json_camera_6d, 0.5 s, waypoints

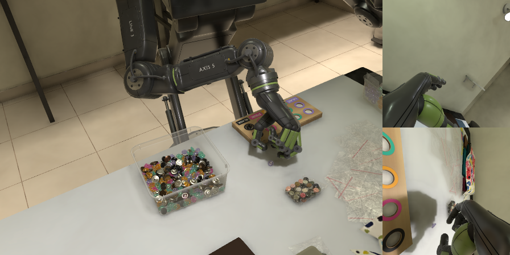R 172 63 808, -32 93 17, 85 36 -38, 12, tips 17 28 106, 17 66 107, 6 43 74, -10 40 66, -22 39 60. L 311 -243 599, -78 52 -36, -55 -29 78, 96, tips 15 12 123, 21 -106 124, 4 -106 125, -13 -107 122, -28 -104 102. Camera 602, -9 -78 -62
{"right": {"position": [0.172, 0.063, 0.808], "rotation": [0.415, -0.023, 0.910, 0.852, 0.360, -0.379], "gripper": 0.012, "thumb": [0.017, 0.028, 0.106], "index": [0.017, 0.066, 0.107], "middle": [0.006, 0.043, 0.074], "ring": [-0.010, 0.040, 0.066], "little": [-0.022, 0.039, 0.060]}, "left": {"position": [0.311, -0.243, 0.599], "rotation": [-0.307, -0.805, -0.508, -0.551, -0.285, 0.784], "gripper": 0.096, "thumb": [0.015, 0.012, 0.123], "index": [0.021, -0.106, 0.124], "middle": [0.004, -0.106, 0.125], "ring": [-0.013, -0.107, 0.122], "little": [-0.028, -0.104, 0.102]}}

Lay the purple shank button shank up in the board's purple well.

{"right": {"position": [0.173, 0.073, 0.818], "rotation": [0.625, 0.228, 0.746, 0.611, 0.452, -0.650], "gripper": 0.012, "thumb": [0.017, 0.028, 0.106], "index": [0.017, 0.066, 0.107], "middle": [0.006, 0.043, 0.074], "ring": [-0.010, 0.040, 0.066], "little": [-0.021, 0.039, 0.060]}, "left": {"position": [0.311, -0.243, 0.599], "rotation": [-0.308, -0.805, -0.507, -0.551, -0.284, 0.785], "gripper": 0.096, "thumb": [0.015, 0.012, 0.123], "index": [0.021, -0.106, 0.124], "middle": [0.004, -0.106, 0.125], "ring": [-0.013, -0.107, 0.122], "little": [-0.028, -0.104, 0.102]}}
